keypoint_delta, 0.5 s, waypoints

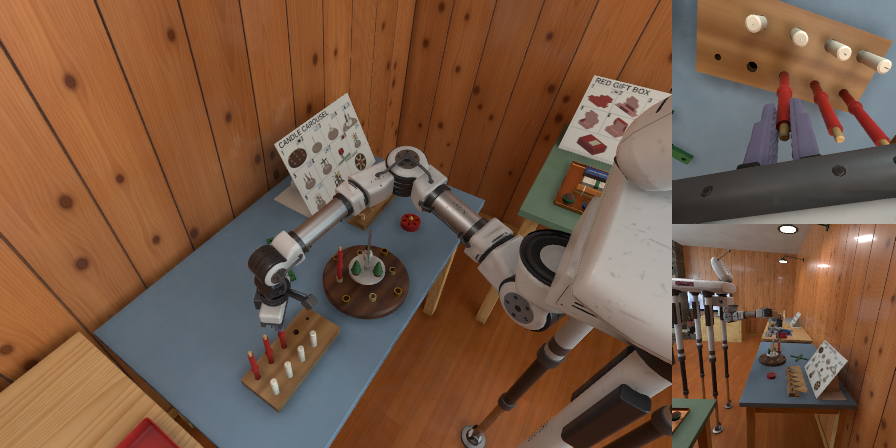R -131 842 483, 0 100 0, -9 0 -100, 13. Base. Camera 990, 0 72 70, 100 0 0

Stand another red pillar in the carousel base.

R500469500499501487501501512 B500500500
